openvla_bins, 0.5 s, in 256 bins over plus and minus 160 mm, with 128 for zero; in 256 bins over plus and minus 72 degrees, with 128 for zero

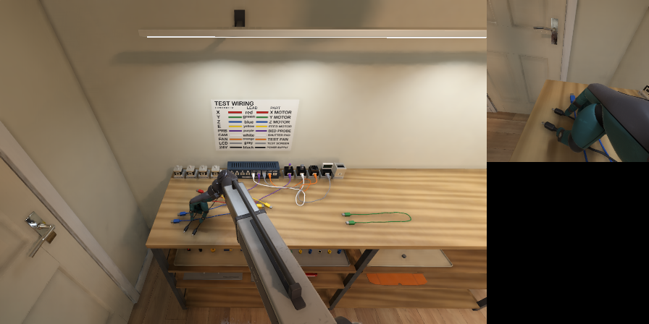R -205 250 951, -14 97 18, -96 -18 22, 11, tips 15 27 122, 15 69 123, 6 36 87, -9 31 78, -18 32 70. Base. Camera 1704, 0 -77 -64

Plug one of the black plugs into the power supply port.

126 140 129 128 131 131 31 128 128 128 128 128 128 128 128 128 128 128 128 128 128 128 128 128 128
